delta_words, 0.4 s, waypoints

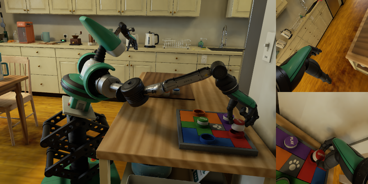R 385 344 704, 0 100 0, 99 0 -14, 36, tips 15 20 124, 24 72 125, 6 71 125, -10 42 56, -22 42 51. L -46 227 1872, 0 100 0, -66 0 -75, 96, tips 15 12 123, 21 -106 124, 4 -106 125, -12 -107 122, -28 -104 102. Base. Camera 1284, 1 32 95, 100 -2 0

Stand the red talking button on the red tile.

R down 3 away 1 tipaway 0 close 15t501517496i499490498m500492497r500500500l501500500 L right 0 B500500500
